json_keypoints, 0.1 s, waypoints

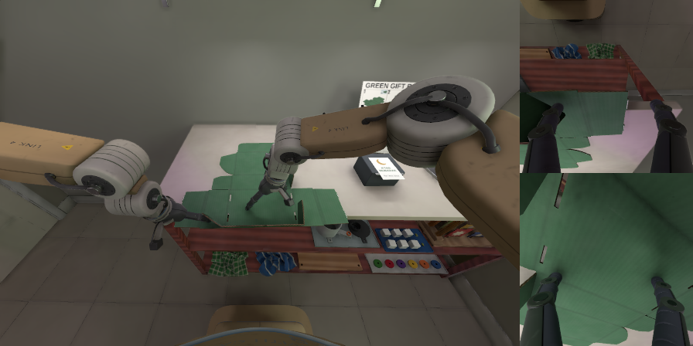R 475 -24 816, 23 13 -96, -52 86 0, 126, tips 0 -75 146, 0 76 146. L 379 236 830, 33 2 -94, -3 100 1, 126, tips 0 74 146, 0 -74 147. Base. Head 0 45. Camera 106 1 1313, 70 0 -71, 0 -100 0
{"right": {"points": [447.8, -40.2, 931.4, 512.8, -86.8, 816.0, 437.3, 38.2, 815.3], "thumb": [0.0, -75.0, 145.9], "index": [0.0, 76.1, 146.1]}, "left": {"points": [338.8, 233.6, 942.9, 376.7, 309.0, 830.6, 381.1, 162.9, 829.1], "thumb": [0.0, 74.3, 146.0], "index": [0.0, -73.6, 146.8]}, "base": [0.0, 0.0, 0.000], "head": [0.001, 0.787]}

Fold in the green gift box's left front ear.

{"right": {"points": [444.4, -36.2, 921.2, 508.7, -83.7, 807.7, 436.8, 36.2, 802.9], "thumb": [0.0, -74.7, 145.7], "index": [0.0, 70.1, 148.3]}, "left": {"points": [369.6, 199.4, 963.1, 407.9, 269.0, 847.2, 409.9, 123.0, 852.4], "thumb": [0.0, 74.5, 146.2], "index": [0.0, -73.6, 146.7]}, "base": [0.1, -0.1, -0.001], "head": [0.018, 0.788]}
